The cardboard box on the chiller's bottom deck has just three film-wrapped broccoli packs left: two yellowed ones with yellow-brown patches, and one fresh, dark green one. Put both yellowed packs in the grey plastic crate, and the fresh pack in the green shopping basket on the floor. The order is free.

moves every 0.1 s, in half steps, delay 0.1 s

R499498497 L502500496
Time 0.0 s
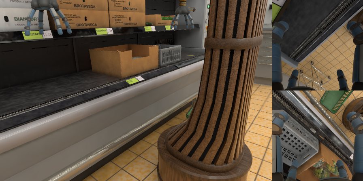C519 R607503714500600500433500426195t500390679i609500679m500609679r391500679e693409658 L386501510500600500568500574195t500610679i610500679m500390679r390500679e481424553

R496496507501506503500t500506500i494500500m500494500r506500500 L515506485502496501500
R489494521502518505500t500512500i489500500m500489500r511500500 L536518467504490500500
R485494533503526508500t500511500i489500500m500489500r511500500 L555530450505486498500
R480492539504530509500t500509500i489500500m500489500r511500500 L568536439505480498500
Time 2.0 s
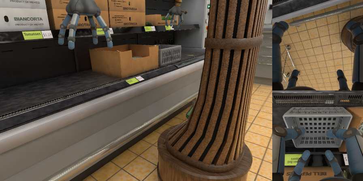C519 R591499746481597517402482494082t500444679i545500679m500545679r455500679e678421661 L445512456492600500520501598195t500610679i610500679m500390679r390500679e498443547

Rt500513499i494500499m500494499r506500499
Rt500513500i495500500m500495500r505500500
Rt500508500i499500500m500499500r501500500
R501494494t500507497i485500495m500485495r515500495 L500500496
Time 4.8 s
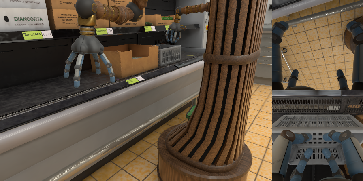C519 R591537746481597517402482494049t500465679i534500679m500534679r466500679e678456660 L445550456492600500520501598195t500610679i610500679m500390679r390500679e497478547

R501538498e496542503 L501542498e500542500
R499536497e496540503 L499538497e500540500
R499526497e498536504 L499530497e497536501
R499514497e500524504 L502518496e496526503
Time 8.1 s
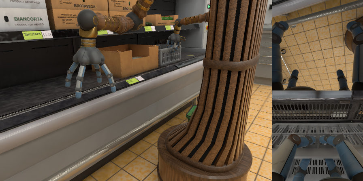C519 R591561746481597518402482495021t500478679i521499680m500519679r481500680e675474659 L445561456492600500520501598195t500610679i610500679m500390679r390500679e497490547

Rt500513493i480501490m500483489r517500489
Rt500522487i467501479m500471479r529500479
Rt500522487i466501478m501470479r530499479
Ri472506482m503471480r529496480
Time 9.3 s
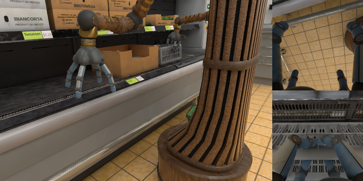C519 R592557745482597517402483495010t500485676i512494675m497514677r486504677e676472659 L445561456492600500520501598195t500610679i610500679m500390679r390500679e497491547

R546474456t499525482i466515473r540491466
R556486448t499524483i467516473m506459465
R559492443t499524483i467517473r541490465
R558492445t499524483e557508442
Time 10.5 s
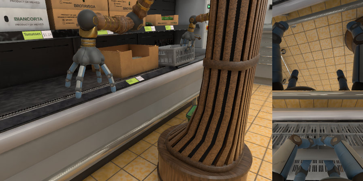C519 R620557719483597518402483495010t500485676i512495675m496515677r486504677e706467637 L445560456492600500520501598195t500610679i610500679m500390679r390500679e497491547

Rt497523484i467524473
R501494498t497523484m508457463
R501498498t498518489i473519479m504466474r535492473
R501500498t499506497i491504495m502487493r512496493e503492504
Rt500499500i501500500m500501500r499500500e504484509
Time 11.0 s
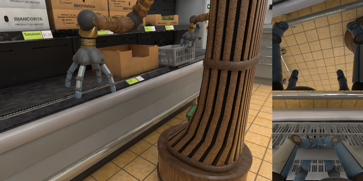C519 R620557719482597517402483495010t500485676i512495675m496515678r485504678e708464638 L445561455492600500520501598195t500610679i610500679m500390679r390500679e497490547

R501502498t500499500e504482509
R501498498t500498499i502500500m500501499r499500499e507476513
R501472498t500498500i503500500m501502500r499499500e513446527
R497442494t500494501i508501501m501507500r493498500e517412541
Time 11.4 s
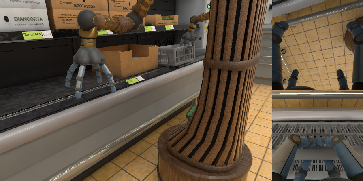C519 R620557719482597518402482495015t500483676i513495676m496517678r483505678e709460640 L445561455492600500520501598195t500610679i610500679m500390679r390500679e497490547

R481426476t500485501i515503502m503515500r484497500e514412539
R461430457t500482502i517504503m503517500r482496500e504444527
R444450439498498499500t500489502i514503503m503512501r488498501
R432468431499498497500t500497501i508502501r495499501
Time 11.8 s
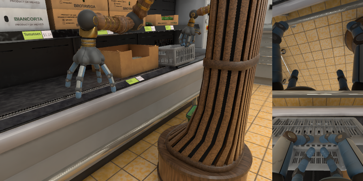C519 R616544715482596519402482495041t500469678i526497677m498529678r470501678e712444647 L445561456492600500520501598195t500610679i610500679m500390679r390500679e497491547

R424480429m501501501
R422484430i502501500
R418488432498498499500
R419490435499498497500
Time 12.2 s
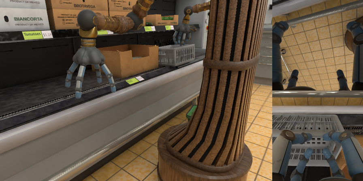C519 R600538700483597519402483494050t500465679i534499678m500535679r465501679e707447651 L445561456492600500520501598195t500610679i610500679m500390679r390500679e497490547

R416492436
R415496438
R413500438
R413504441e420536537
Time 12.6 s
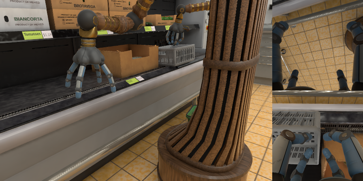C519 R581537686484597518401485493050t500466679i534500679m500535679r465501679e695454659 L445561456492600500520501598195t500610679i610500679m500390679r390500679e497490547

R412506443503500499500
R412508445
R411512446
R410514448
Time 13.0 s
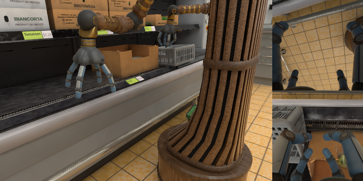C519 R559539672484597519401485494050t500466679i534500679m500535679r465500679e671465667 L445561456492600500520501598195t500610679i610500679m500390679r390500679e497490547

R411516451
R410516453501498503500
R408520456e400528506
R408522461499500502500
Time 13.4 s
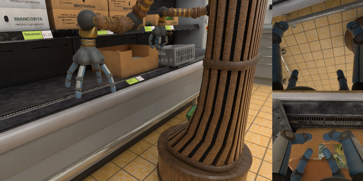C519 R541543663484597519401485493050t500466679i535500679m500535679r465500679e654472669 L445561455492600500520501598195t500610679i610500679m500390679r390500679e497490547

R407526467e403540483
R408530472499500502500e409542475
R414532480499500502500
R422530486498502504500
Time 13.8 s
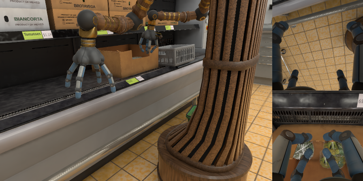C519 R520549656484597518401485494050t500466679i535500679m500535679r465501679e632479667 L445561455492600500520501598195t500610679i610500679m500390679r390500679e497491547

R440522489498502504500
R463512494
R483504498
hold
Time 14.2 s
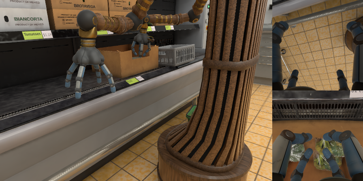C519 R506554653484597516401485495050t500466679i535500679m500535679r465500679e619482664 L444561455492600500520501598195t500610679i610500679m500390679r390500679e497491547

hold
hold
hold
R502500501
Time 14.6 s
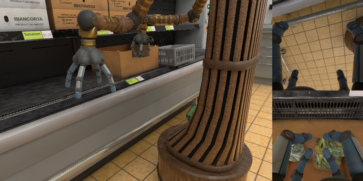C519 R505555654483597517401484495050t500466679i535500679m500535679r465500679e619482664 L445561455492600500520501598195t500610679i610500679m500390679r390500679e497491547

R503502504
hold
hold
hold
R503518499
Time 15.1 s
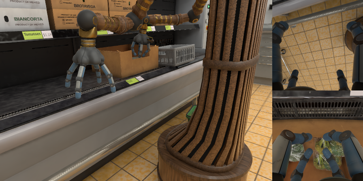C519 R505555654483597517401484495050t500466679i535500679m500535679r465500679e619482664 L445561455492600500520501598195t500610679i610500679m500390679r390500679e497491547

R503540499
R504550497498500499500e497512489
R504548500e496510491
R504542500e497512489
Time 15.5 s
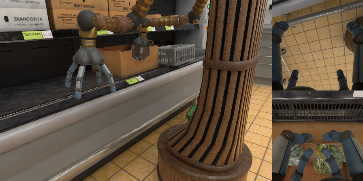C519 R505563654484597516401485495050t500466679i535500679m500535679r465500679e619484662 L445561455492600500520501598195t500610679i610500679m500390679r390500679e497491547

R504532497e498510490
R503516499
hold
hold
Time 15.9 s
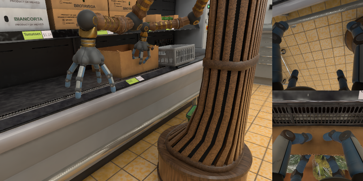C519 R506570654484597516401485495050t500466679i535500679m500535679r465500679e619486660 L445561455492600500520501598195t500610679i610500679m500390679r390500679e497491547

Rt500502500i498500500m500497500r503500500
Rt500504500i496500500m500495500r505500500
R503498499500502500500t500504500i496500500m500495500
Rt500504500i496500500m500495500r505499500
Rt500504500i495500500m500495500r505499500
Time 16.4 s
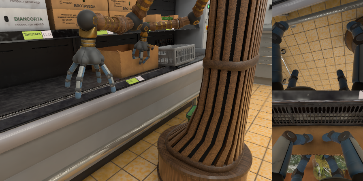C519 R506570654484597516401485496040t500470679i531500679m500530679r470500679e619486660 L445561455492600500520501598195t500610679i610500679m500390679r390500679e497491547

Rt500504500m500494500r505500500
Rt500504500i495500500m500494500r505500500
Rt500504500i495500500m500494500r505500500
Rt500504500i495500500m500494500r505500500
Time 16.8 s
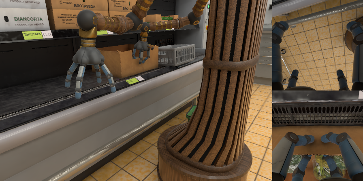C519 R506570654484597516401485496030t500474679i526500679m500524679r475500679e619486660 L445561455492600500520501598195t500610679i610500679m500390679r390500679e497491547

Rt500504500i495500500m500494499r505500500
Rt500504500i495500500m500494499r506500500
Rt500504500i495500500m500494500r506500500
Rt500505500i499500500m500495500r506500500
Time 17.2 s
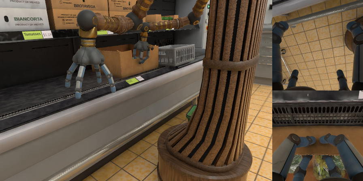C519 R506570654484597516401485496017t500480679i521500679m500516679r482500679e619486660 L445561455492600500520501598195t500610679i610500679m500390679r390500679e497491547

Rt500499500m500495500r506500499
Rm500494499r506500499
R500500500t500499500m500494500r506500500
Rm500494500r505500500
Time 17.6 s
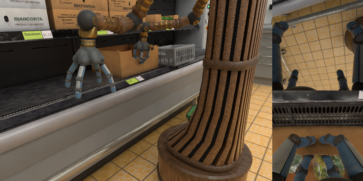C519 R506570654484597516401485496013t500479679i521499679m500512679r487500679e619486660 L445561455492600500520501598195t500610679i610500679m500390679r390500679e497491547

Rm500500499r506500499
Rt500507496i490501495m500489493r511501493
Rt500519489i473501483m500472479r528501480
Rt500523486i467501478m499465474r534501474
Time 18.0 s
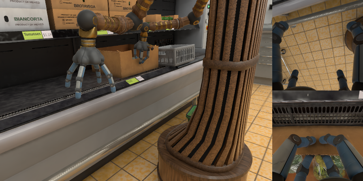C519 R506570654484597516401485496009t500482678i518498678m501510679r490500679e619486660 L445561455492600500520501598195t500610679i610500679m500390679r390500679e497491547

Rt500520487i470503480
Rt500522485i473507481m499462470r536500470
Rt500524483i470509478m499458465r540500465
Rt500527481i467509474m499455460r543499461
Ri467510475
Rm499456461r542499462
R500492500i468511475
R503476499
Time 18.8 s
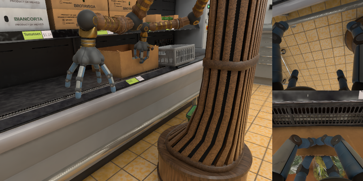C519 R506570654485598515401485496005t500484677i512495675m500509679r491500679e619486660 L445561455492600500520501598195t500610679i610500679m500390679r390500679e497491547

R505460494i468512475m498456460
R519454481
R536454467t499525482i468513475m499455460r543498462
R548466455
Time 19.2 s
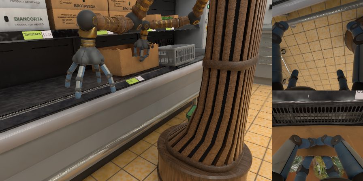C519 R507565653485598515401485496005t500485676i512495675m500510679r490500679e620485661 L444561456492600500520501598195t500610679i610500679m500390679r390500679e497491547

R557482446t500524482i466505471m501456461r544499461e541508494
R561490444t500523483i466504472e545510492
R561492444e544510489
R560492446e541508490
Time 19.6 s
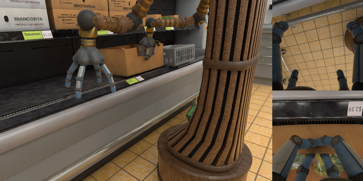C519 R519562642484598515401485496003t500487675i511495674m499510679r489501679e630488659 L445561455492600500520501598195t500610679i610500679m500390679r390500679e497491547

R555492447e536506492
R546496454e529506492
R539500464e522504493
R530502473e516502495
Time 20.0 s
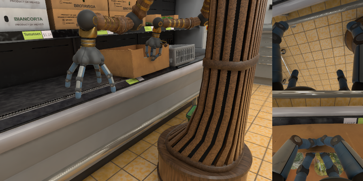C519 R530563631484597516401485496003t500487675i511495674m499510679r489501679e639489657 L445561455492600500520501598195t500610679i610500679m500390679r390500679e497491547

R524502476
R516500486
hold
hold
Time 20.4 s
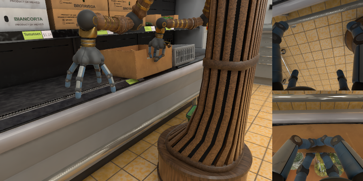C519 R535563627484597516401485496003t500487675i511495674m499510679r489501679e642490656 L445561455492600500520501598195t500610679i610500679m500390679r390500679e497490547

R503510499t500517488i474504480m501464472r535499472
Rt500506496i490501494m500487492r513500492
R503512499t500499500i501500500m500501500r499500500
R503508499t500496501i505501502m500504500r496500500
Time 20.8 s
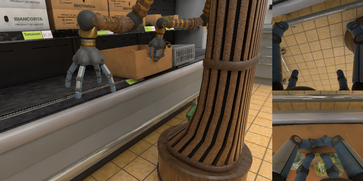C519 R535563627484597515401485496004t500487675i511495674m499511679r489502680e642490656 L445561455492600500520501598195t500610679i610500679m500390679r390500679e497490547

R503482499t500488503i512502503m501513499r487499499
R502450501t500492503i508503503m501507499r493499499
R498426508499500497500t500491502i510503502m501509499r491499499
R492416520498500495500t500489501i512502502m500510500r490499500
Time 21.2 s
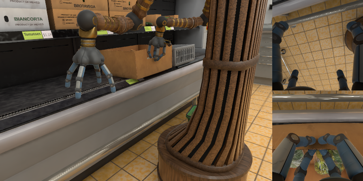C519 R535559627484597516401484496023t500478677i520498677m499520679r480501679e642489657 L444561455492600500520501598195t500610679i610500679m500390679r390500679e497490547

R482422543496502491500t500484501i516501501m500515500r486499500
R473436565491504486500t500482500i519501501m500518500r483499500
R472444576490504484500t500482500i519500500m500519500r481500500
R478446581491504486500t500482500i519500500m500519500r481500500
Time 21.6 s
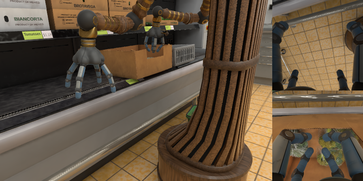C519 R532542636491599512400491498053t500461679i536500678m500534678r467500679e636484662 L445561455492600500520501598195t500610679i610500679m500390679r390500679e497490547

R489454587492502489500t500482500i519500500m500519500r481500500
R496464590491500491500t500483500i519500500m500518500r481500500e487456534
R505474595492500494500t500483500i519500500m500518500r481500500e499458531 L503498499
R513484595493500496500t500483500i519500500m500518500r481500500e510466523
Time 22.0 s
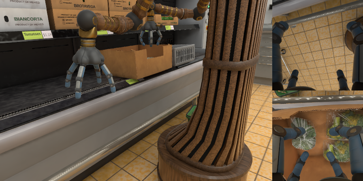C519 R528533655501600505400501499099t500438679i559500678m500557679r444500679e630476669 L444561455492600500520501598195t500610679i610500679m500390679r390500679e497490547

R519490589495500497500t500482500i519500500m500519500r481500500
R517494579494498499500t500482500i518500500m500519500r482500500
R513498557496498500500t500483500i518500500m500519500r482500500
R510498537t500485500i518500500m500518500r482500500
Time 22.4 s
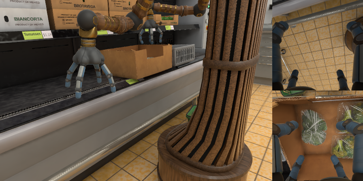C519 R532530676503600498400503498149t500413679i584500679m500582679r418500679e634469674 L445561456492600500520501598195t500610679i610500679m500390679r390500679e497490547

R505498516500500500500t500483500i518500500m500518500r482500500
Rt500486500i517500500m500518500r482500500
Rt500491500m500513500r487500500
Rt500495500
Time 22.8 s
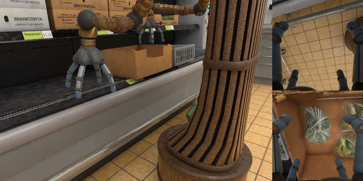C519 R533530680503600497400503498189t500394679i605500679m500603679r397500679e634469674 L445561456492600500520501598195t500610679i610500679m500390679r390500679e497490547

Rt500498500r498500500
hold
hold
R502498496
